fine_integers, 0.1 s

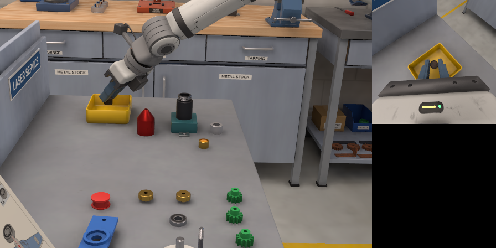R 764 -453 53, 37 -56 -74, -83 -55 1, 21. Camera 1102 703 453, -40 -84 -37, -91 42 4
76439,-45343,5298,23340,-12486,8961,2093

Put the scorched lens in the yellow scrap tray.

76455,-45339,3379,23341,-12484,8957,1646
